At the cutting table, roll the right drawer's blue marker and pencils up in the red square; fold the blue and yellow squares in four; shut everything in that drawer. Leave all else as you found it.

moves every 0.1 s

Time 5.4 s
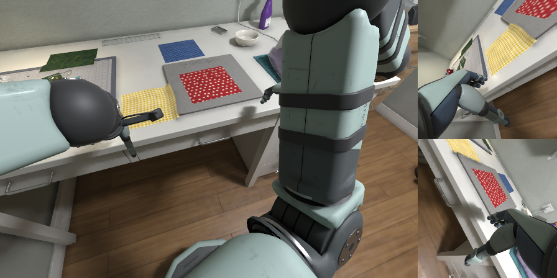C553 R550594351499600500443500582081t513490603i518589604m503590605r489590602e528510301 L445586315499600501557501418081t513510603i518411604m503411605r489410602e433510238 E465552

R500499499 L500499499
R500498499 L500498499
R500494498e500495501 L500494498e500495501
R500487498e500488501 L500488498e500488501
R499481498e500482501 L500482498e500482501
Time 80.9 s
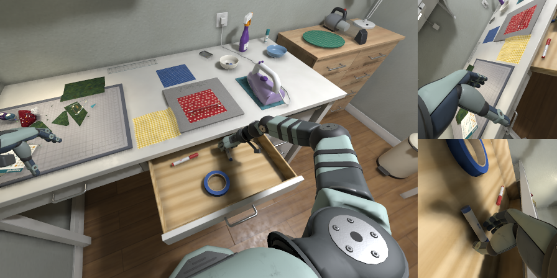C552 R520679371492595532403500477038t513514604i518564605m504565605r490565602e578591317 L393594309500600500503500400081t513510603i518411604m503411605r489410602e384533217 E478552

hold
hold
R500499499
Rt500504500i500496500m500496500r500496500
Rt500505500i500495500m500495500r500495500
Ri500495500m500495500
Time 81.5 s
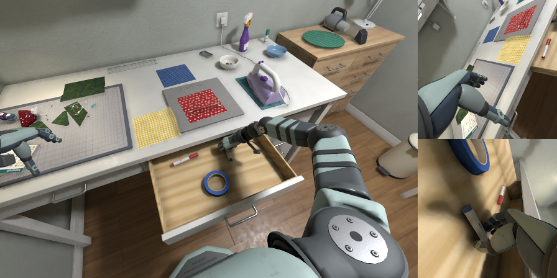C552 R520679372492594532403500477032t513517604i518562605m504562605r490563602e577591317 L393594309500600500503500400081t513510603i518411604m503411605r489410602e384533217 E478552

Rt500504500i500495500m500495500r500495500
Rt500504500i500495500m500495500r500495500
Ri500495500m500495500r500495500
Rt500504500i500495500m500495500r500495500
Rt500504500i500495500m500495500r500495500
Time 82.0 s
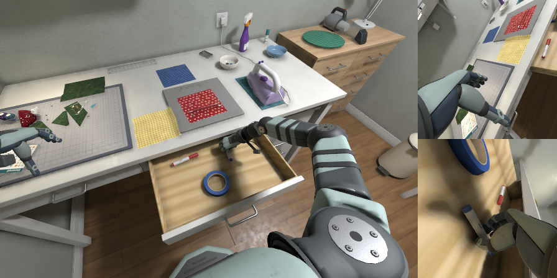C552 R520679372492595532403500477020t513522604i518554605m504555605r490555602e577591317 L393594309500600500503500400081t513510603i518411604m503411605r489410602e384533217 E478552

Rt500504500i500495500m500495500r500495500
Rt500504500i500495500m500495500r500495500
Rt500499500m500497500r500495500
Rt500507498i500497499m500499499r500495500
Rt501514496i500494497m500498498
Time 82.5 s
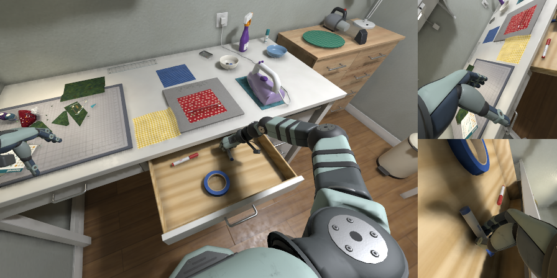C552 R520679372492594532403500477014t513523605i518550606m504550606r490548602e577591317 L393594309500600500503500400081t513510603i518411604m503411605r489410602e384533217 E478552

Rt502519494i499492497m500497498
Ri499491497m500496498r500497499
Ri499490497m500495498
Rt501515495i500488496m500494498
hold
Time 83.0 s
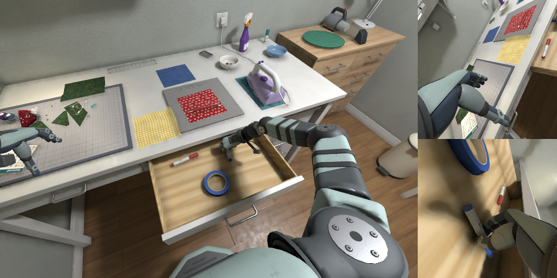C552 R520679372492594532403500477011t514527604i518551606m503550605r490546602e577591317 L393594309500600500503500400081t513510603i518411604m503411605r489410602e384533217 E478552

Rt500515495m500495498
R501497498
R501493496
R502488493
R503486489
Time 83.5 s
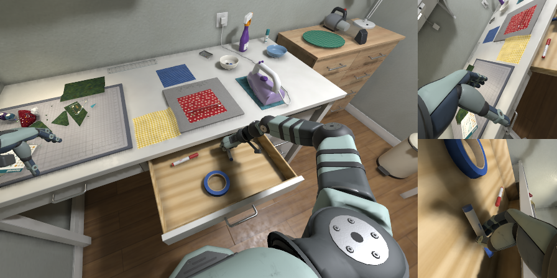C552 R521676370492594532403500477011t513526604i518550606m503550605r490546602e579590316 L393594309500600500503500400081t513510603i518411604m503411605r489410602e384533217 E478552

R504486484e516494492
R505486480e519495489
R507486478
R507487478
R505485481499501500500
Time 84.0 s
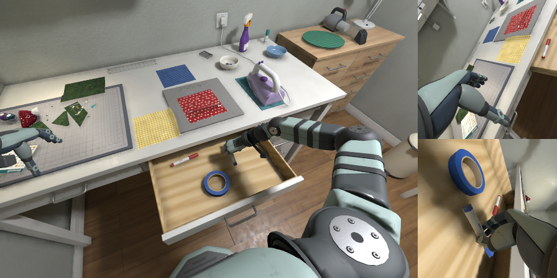C552 R523669359492595532403500477011t513526604i518550606m503550605r490546602e590586310 L393595309500600500503500400081t513510603i518411604m503411605r489410602e384533217 E478552

R504483484499502500500
R503481488500504500500
R502481491500506500500
R500482494500505500500
R500486495500504500500
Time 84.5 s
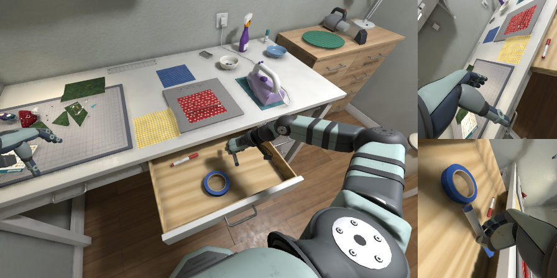C552 R524660355495595532401500485011t513526604i518550606m503550605r490546602e597581305 L393595309500600500503500400081t513510603i518411604m503411605r489410602e384533217 E478552

R500490497500503500500
hold
hold
hold
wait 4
R499491500500503500500t499516494
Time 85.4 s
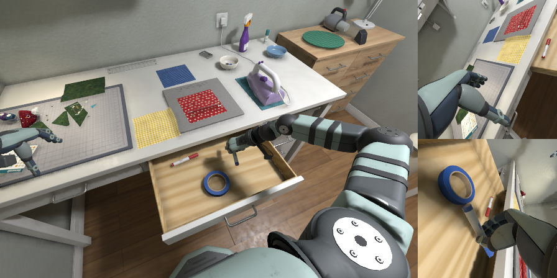C552 R525658354496595532401500487011t513526604i518550606m503550605r490546602e598580304 L393595309500600500503500400081t513510603i518411604m503411605r489410602e384533217 E478552

R497482502500506501500
R496474504501509502500
R495470505501512502500
R494470508500514502500
R492474511500515502500
